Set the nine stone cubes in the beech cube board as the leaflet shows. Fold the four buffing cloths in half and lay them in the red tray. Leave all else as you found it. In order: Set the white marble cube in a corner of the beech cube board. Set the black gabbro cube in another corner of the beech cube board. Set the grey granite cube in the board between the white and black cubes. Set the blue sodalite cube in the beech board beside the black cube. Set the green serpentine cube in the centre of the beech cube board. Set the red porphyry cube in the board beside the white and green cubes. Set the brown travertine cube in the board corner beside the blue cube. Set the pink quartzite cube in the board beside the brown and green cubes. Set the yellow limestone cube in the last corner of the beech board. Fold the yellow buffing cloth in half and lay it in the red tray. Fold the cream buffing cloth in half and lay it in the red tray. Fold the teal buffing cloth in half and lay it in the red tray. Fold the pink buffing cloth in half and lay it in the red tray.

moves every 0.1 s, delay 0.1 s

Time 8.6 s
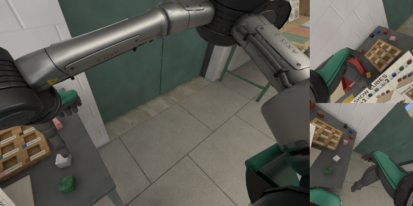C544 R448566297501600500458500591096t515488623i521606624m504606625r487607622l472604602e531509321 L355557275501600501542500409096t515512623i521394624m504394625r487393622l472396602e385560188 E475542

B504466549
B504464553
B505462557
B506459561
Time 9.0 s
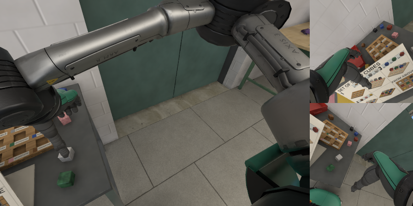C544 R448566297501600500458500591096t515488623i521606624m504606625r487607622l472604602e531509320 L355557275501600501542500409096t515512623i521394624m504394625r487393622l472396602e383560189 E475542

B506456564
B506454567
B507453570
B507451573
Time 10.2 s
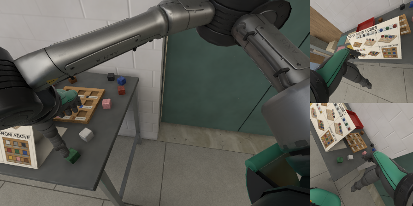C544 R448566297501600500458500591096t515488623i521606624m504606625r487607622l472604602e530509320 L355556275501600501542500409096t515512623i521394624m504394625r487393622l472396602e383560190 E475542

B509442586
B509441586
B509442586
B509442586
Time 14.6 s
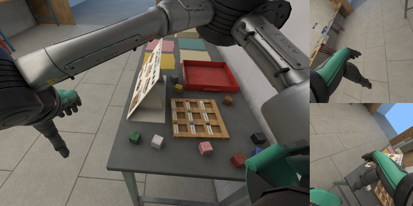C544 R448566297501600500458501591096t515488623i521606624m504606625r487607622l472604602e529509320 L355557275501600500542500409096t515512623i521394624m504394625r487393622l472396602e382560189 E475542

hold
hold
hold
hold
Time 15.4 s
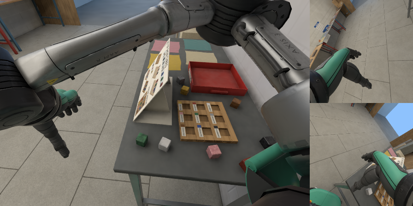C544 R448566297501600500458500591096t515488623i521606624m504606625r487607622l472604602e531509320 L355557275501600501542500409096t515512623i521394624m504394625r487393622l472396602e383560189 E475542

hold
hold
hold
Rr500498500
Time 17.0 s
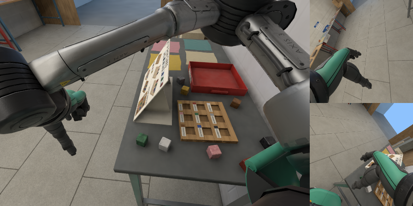C544 R453567298500600500463500593085t515496624i523594626m506598625r490540566l478539560e534509321 L355557275501600501542500409096t515512623i521394624m504394625r487393622l472396602e383560189 E475542

R542514511500513500500t500505500i500498500m500495500
R540516511500513500500t500507500i500497500
R538517511499513499500t500517500i499492500m500492499r500500498l501501498
R537518513499513499500t500504500i500499500m500498500r501500500l501500500
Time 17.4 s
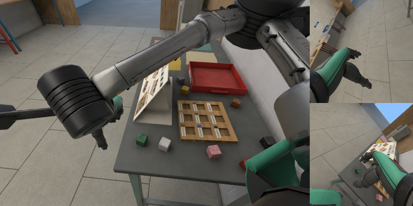C544 R468572302500600500479500598072t515503624i524589626m506591625r490540566l478539560e547512323 L355556275500600501542500409096t515512623i521394624m504394625r487393622l472396602e383560189 E475542

R535519514500513499500t500496500i500502500r500500501
R534520514500513499500r500500501l500500501
R532521514500513500500
R530522515500513500500
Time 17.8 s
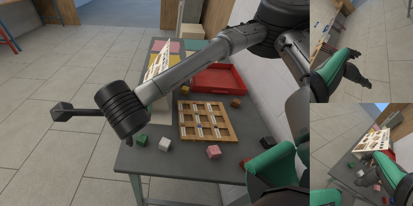C544 R486582309500600500501500600066t515507624i524587626m506588625r490540566l479539560e560517323 L355556275501600501542500409096t515512623i521394624m504394625r487393622l472396602e383560189 E475542

R528523516500513500500
R527524517501513500500
R526526518501513499500
R524529518500513499500
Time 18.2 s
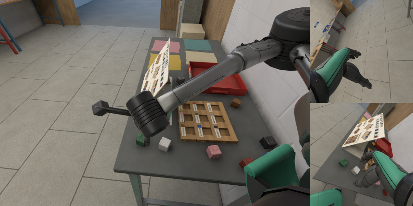C544 R499592316499600500521500598067t515506624i524588626m506588625r490540566l479539560e571523321 L355556275501600501542500409096t515512623i521394624m504394625r487393622l472396602e383560189 E475542

R523531518500513500500
R521531518500512500500
R516524514500510500500
R510516509501507500500
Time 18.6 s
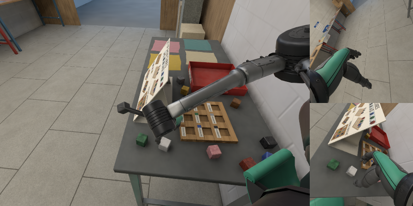C544 R509605324500600500539500592067t515506624i524588626m506588625r490540566l479539560e577529320 L355556275500600501542500409096t515512623i521394624m504394625r487393622l472396602e383560189 E475542

R505508505
hold
hold
hold
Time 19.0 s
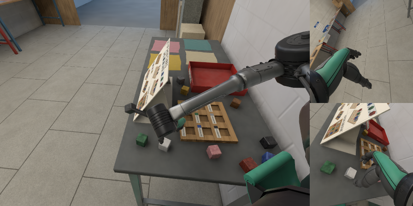C544 R511610327500600500545500589067t515506624i524588626m506588625r490540566l479539560e578531319 L355556275500600501542500409096t515512623i521394624m504394625r487393622l472396602e383560189 E475542

hold
hold
R499499500
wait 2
R500501500
R500507500
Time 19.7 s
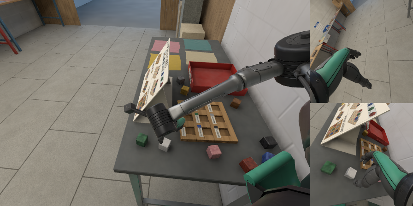C544 R511610327500600500545500590067t515506624i524588626m506588625r490540566l479539560e578531319 L355556275500600501542500409096t515512623i521394624m504394625r487393622l472396602e383560189 E475542

R501515500e495503502
R501523501
R500527501499500500500
R500529501
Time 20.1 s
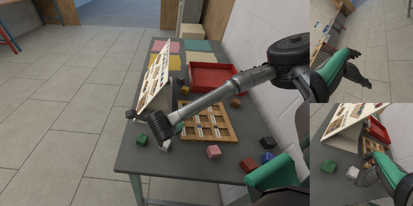C544 R511617327500600500545500589067t515506624i524588626m506588625r490540566l479539560e576533320 L355557275500600501542500409096t515512623i521394624m504394625r487393622l472396602e383560189 E475542

R501528501
R501523501
R501515500
R500507500
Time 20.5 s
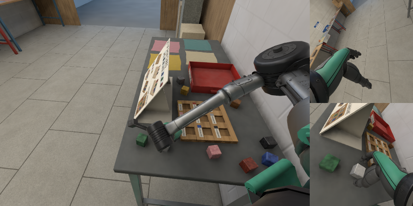C544 R511629328500600499545500589067t515506624i524588626m506588625r490540566l479539560e572538321 L355557275500600501542500409096t515512623i521394624m504394625r487393622l472396602e383560189 E475542

R500502500
hold
hold
R502504501
R503508501
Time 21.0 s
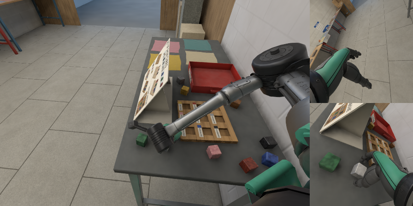C544 R511630328500600500545500589067t515506624i524588626m506588625r490540566l479539560e572539321 L355557275500600501542500409096t515512623i521394624m504394625r487393622l472396602e383560189 E475542

R503506501
R501502500
hold
hold
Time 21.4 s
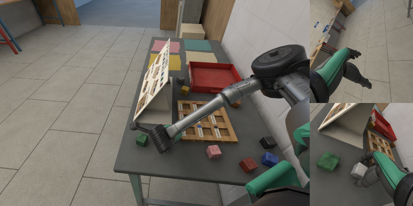C544 R512632328500600500545500589067t515506624i524588626m506588625r490540566l479539560e572540321 L355557275500600501542500409096t515512623i521394624m504394625r487393622l472396602e383560189 E475542

Rt500504500i500498500m501497500
Rt500506500i500496500m501495500
Ri500496500m500495500
Rt500505500i500496500m500495500
Rt500504500i500496500m500495500
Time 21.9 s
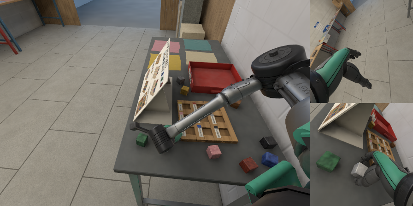C544 R512632328500600500545500589059t515510624i524584626m507584625r490540566l479539560e572540321 L355557275500600501542500409096t515512623i521394624m504394625r487393622l472396602e383560189 E475542

Rt500504500i500495500m500495500
Rt500504500i500495500m500495500
Rt500504500i500495500m500495500
Rt500504500i500495500m500495500
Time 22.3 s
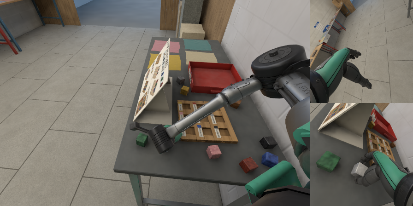C544 R512632328500600500545500589047t515516624i524578626m506577625r490540566l479539560e572540321 L355557275500600501542500409096t515512623i521394624m504394625r487393622l472396602e383560189 E475542

Rt500504500i500495500m500495500
Rt500499500i500494500m500495500
Ri500494500m500495500
Ri500494500m500495500
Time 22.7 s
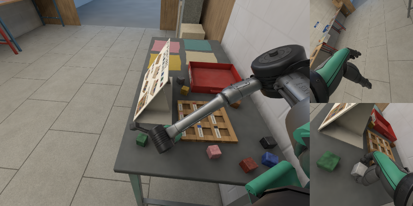C544 R512632328500600500545500589039t515517625i524571626m506571625r490540566l479539560e572540321 L355557275500600501542500409096t515512623i521394624m504394625r487393622l472396602e383560189 E475542

Rt500501500i500499500m500499500
Rt500513498i500496498m500496498r500500499l500500499
Rt501524495i499491497m499492496r500500497l501500497
Rt502530492i498487496m499487495
Ri498486496r500500497l501501497
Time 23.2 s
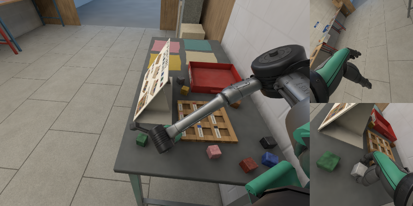C544 R512632328500600500545500589035t515518624i524569625m506569625r490540565l479539559e572540321 L355557275500600501542500409096t515512623i521394624m504394625r487393622l472396602e383560189 E475542

Rt503528492i498485496m500486495r500500497l501500497
Rr500500497l500500498
Rr500500497l500500498
R500497500
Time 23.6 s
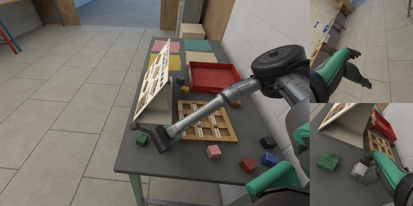C544 R512632328500600500545500589034t515519624i523569625m506569625r490540561l479539555e572540321 L355557275500600501542500409096t515512623i521394624m504394625r487393622l472396602e383560189 E475542

R500487500r500501497l500501498
R500477500
R502474501501499500500
R507477502500497500500r499501498l500501499
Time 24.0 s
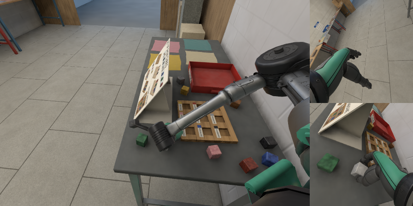C544 R512627328500600500545500589034t515519624i523569625m507569625r490541558l479540553e574538320 L355557275500600500542500409096t515512623i521394624m504394625r487393622l472396602e383560189 E475542

R517481506500496500500
R527485510500495500500
R536488513500494500500r500502499l500501499
R542490515500494500500e556502458
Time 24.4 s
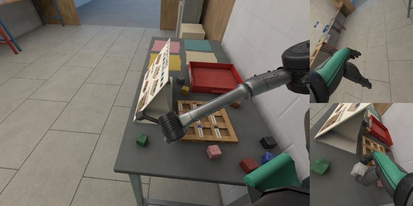C544 R519619331500600500539500592034t515519624i523569625m507569625r490542556l478541552e586533315 L355557275501600501542500409096t515512623i521394624m504394625r487393622l472396602e383560189 E475542

R546491519500495500500e555507449
R547493521501495500500
R543495523501495500500
R538497524501495500500
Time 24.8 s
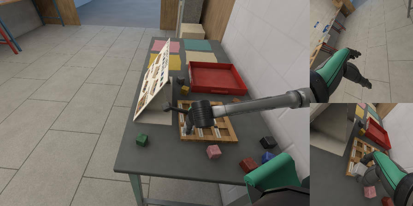C544 R539615339500600500532500595034t515519624i523569625m507569625r490543556l478542551e608534295 L355556275501600501542500409096t515512623i521394624m504394625r487393622l472396602e383560189 E475542

R534499527500495500500
R533500530500495500500
R534500535501494500500
R536501538501494500500
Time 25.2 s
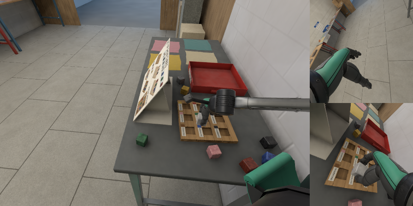C544 R553615349500600500525500597034t515519624i523569625m507569625r490543556l478542551e615535282 L355556275501600501542500409096t515512623i521394624m504394625r487393622l472396602e383560189 E475542

R536501539500495500500
R534501540500495499500
R532501539501495499500
R529502536501495500500
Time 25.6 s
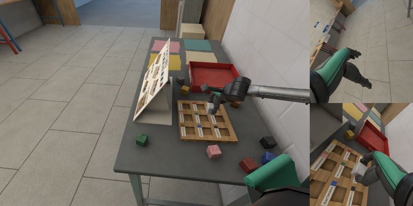C544 R570616368500600499516501599034t515519624i523569625m507569625r490543556l478542551e615534281 L355556275500600501542500409096t515512623i521394624m504394625r487393622l472396602e383560189 E475542

R525503531501495500500
R521503526501495500500
R514505517501495500500
R508507510500496499500t501528492i499485496
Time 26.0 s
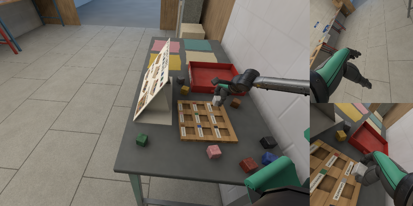C544 R581617382499600500508500600034t515519624i523569625m507569625r490543556l478542551e613534286 L355556275500600501542500409096t515512623i521394624m504394625r487393622l472396602e383560189 E475542

R504512504500497499500
R501516500
R500511499
hold
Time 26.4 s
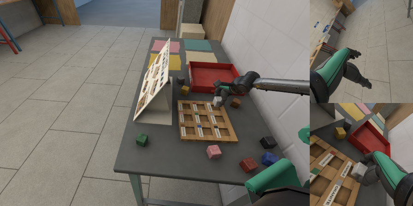C544 R583622384500600500503500600034t514519624i524568625m507569625r490543556l478542551e611534290 L355556275500600501542500409096t515512623i521394624m504394625r487393622l472396602e383560189 E475542

hold
hold
R499501499500501500500
R499504499501502500500t503528492
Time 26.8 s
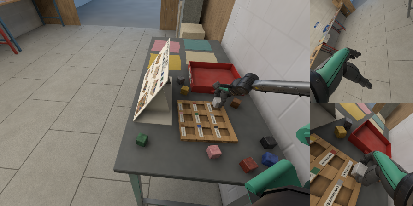C544 R583623384500600500504500600034t514519624i524568625m507569625r490543556l478542551e611535290 L355556275500600501542500409096t515512623i521394624m504394625r487393622l472396602e383560189 E475542

R499505499501503500500
R499504499
R499502499
hold
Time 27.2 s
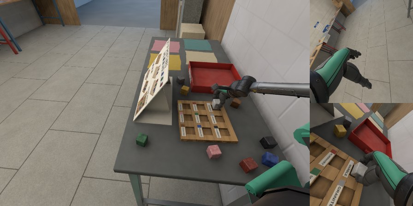C544 R583626384500600501506499600034t515519624i524568625m507569625r490543556l478542551e610535291 L355556275500600500542500409096t515512623i521394624m504394625r487393622l472396602e383560189 E475542

hold
R500501500
R500504500
R500507500t504528492
R500507500
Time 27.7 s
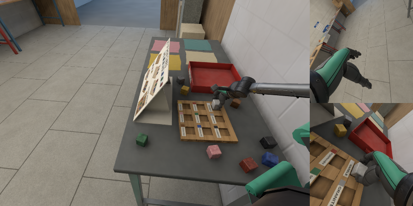C544 R583626384500600501507499600034t515519624i524568625m507569625r490543556l478542551e610535292 L355556275500600501542500409096t515512623i521394624m504394625r487393622l472396602e383560189 E475542

R500506499
R500504499
hold
hold
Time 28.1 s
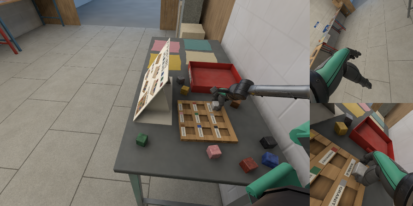C544 R583629384500600501507499600034t516519624i524569625m507569625r490543556l478542551e609536293 L355556275500600501542500409096t515512623i521394624m504394625r487393622l472396602e383560189 E475542

hold
Rt501514497i499492498m499493497
Rt500501500i500500501m500499500
Rt500499500i500501500m500501500
Rt500499500i500502500m500502500
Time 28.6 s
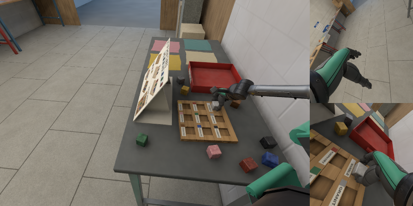C544 R583629384500600501507499600036t515518624i524569626m507569625r490543556l478542551e609536293 L355556275500600501542500409096t515512623i521394624m504394625r487393622l472396602e383560189 E475542

Rt500499500i500503500m500502500
R501502500t500498500i500503500m500502500
Rt500492500i500510500m500509500r500498504l501498502
Rt500486500i499517499m500514500l500499503
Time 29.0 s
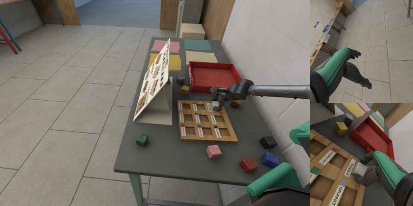C544 R583629384500600501507499600041t515517624i524572626m507572625r490543556l478542551e609536293 L355556275500600501542500409096t515512623i521394624m504394625r487393622l472396602e383560189 E475542

Rt500486500i499517499r500498507l501498506
Rt500489500i499509500m500509500l500499504
Ri500499500r500500504
Rm500505500r500500502l500500502
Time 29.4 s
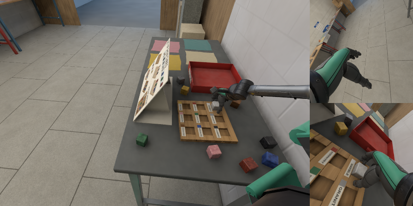C544 R583629384500600501507499600069t515503624i523590625m507584625r490541562l479540556e609536293 L355556275500600501542500409096t515512623i521394624m504394625r487393622l472396602e383560189 E475542

Rt500503500i500499500m499500500r500500503l501499503
Rt500516500i500495500m500493499r500500501l501500501
Rt501528498i499490500m500487498r500500497l501500498
Rt502534496i499486499m500486498r500500497
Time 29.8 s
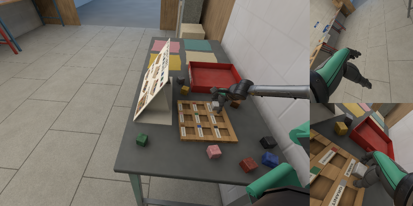C544 R583629384500600501507499600067t515503624i523586625m506585625r490541566l479539559e609536293 L355556275500600501542500409096t515512623i521394624m504394625r487393622l472396602e383560189 E475542

Rt500496500i501503500m500505501r500500502l500500502
Rt499485501m500510502r500500502l500500502
Rt499482501i501509501m500510502r500500502
Rt499486500r500500501l500500501
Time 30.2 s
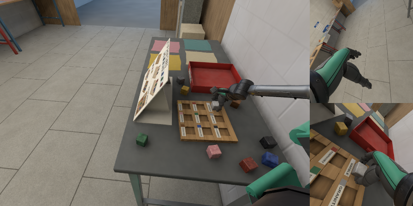C544 R583629384500600501507499600055t515513624i524583625m506584625r490541565l479539559e609536293 L355556275500600501542500409096t515512623i521394624m504394625r487393622l472396602e383560189 E475542

Rt500489500i500501500m500501500
R501496499
R501485499t500502500
R500473500t500506500
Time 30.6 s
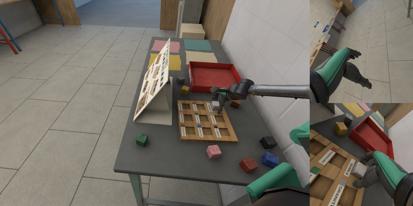C544 R583629384500600501507499600069t515501624i524585625m506585625r490541566l479539559e609536293 L355556275500600501542500409096t515512623i521394624m504394625r487393622l472396602e383560189 E475542

R499466500501499501500t500507500
R499466502504497501500
R499469506508494500500
R500474511511492500500
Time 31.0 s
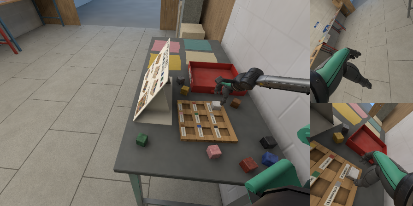C544 R583614385499600506503494600063t515508624i524585625m506585625r490541566l479539560e613534286 L355556275500600501542500409096t515512623i521394624m504394625r487393622l472396602e383560189 E475542

R500477516512491501500
R500483517510492500500
R500489515507494500500
R500494510505496500500
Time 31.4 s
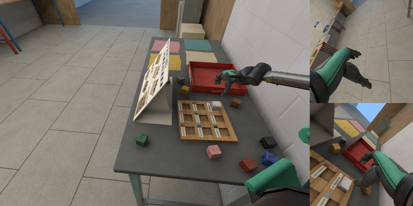C544 R583605392498598521491479597062t515508624i524585625m506585625r490541566l479539560e615533283 L355556275500600501542500409096t515512623i521394624m504394625r487393622l472396602e383560189 E475542

hold
hold
hold
hold
hold
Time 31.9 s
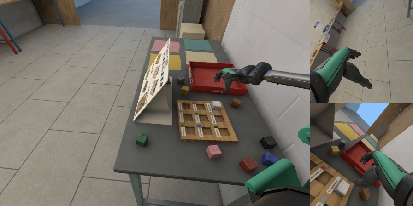C544 R583604394497597524489476596062t515508624i524585625m506585625r490541566l479539560e614533284 L355556275500600501542500409096t515512623i521394624m504394625r487393622l472396602e383560189 E475542

hold
R500500500
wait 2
R500500500500500501500
R498499500500501503500
R495498501499503507500
R491496501498506511500
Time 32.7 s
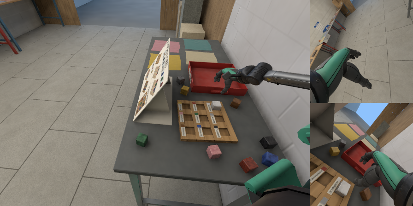C544 R582604394494597524491476597062t515508624i524585625m506585625r490541566l479539560e614533284 L355556275500600501542500409096t515512623i521394624m504394625r487393622l472396602e383560189 E475542

R487495502498508516500
R482492503497510521500
R479490505496513525500
R477487506495515529500
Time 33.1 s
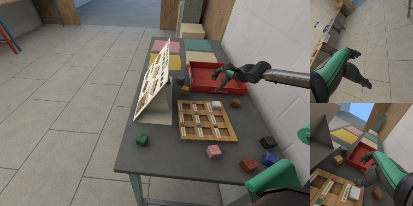C544 R575601395471593522510480597062t515508624i524585625m506585625r490541566l479539560e614533285 L355556275500600501542500409096t515512623i521394624m504394625r487393622l472396602e383560189 E475542

R475485507493517534500
R474482508491519538500
R474480509490521542500
R475477510488522546500
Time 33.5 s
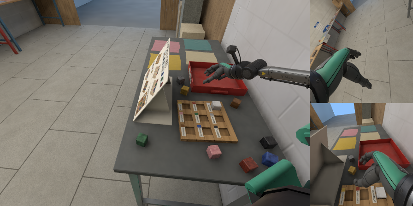C544 R562593398433570526541505591062t515508624i524585625m506585625r490541566l479539560e613533287 L355556275500600501542500409096t515512623i521394624m504394625r487393622l472396602e383560189 E475542

R478476512486524549500
R482476513483525551500
R487478514481526554500
R493480515479527556500e496503506
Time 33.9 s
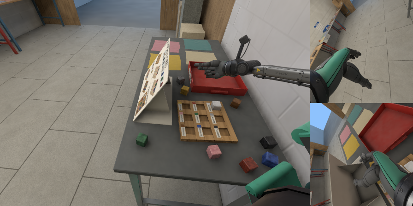C544 R552581404412516546545560566062t515508624i524585625m506585625r490541566l479539560e611533290 L355556275500600501542500409096t515512623i521394624m504394625r487393622l472396602e383560189 E475542

R499484514478527558500e496503505
R504489513476527560500e498512501 Le501500500
R510494513475527561500e498514499
R517500512469533573500e499515499
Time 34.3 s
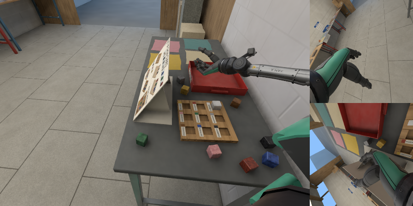C544 R552573411437476573504594534062t515508624i524585625m506585625r490541566l479539560e610534292 L355556275500600501542500409096t515512623i521394624m504394625r487393622l472396602e383559189 E475542

R524505513463539587500e499517498
R529514509461541591500
R531519505464539586500
R524520500473531569500
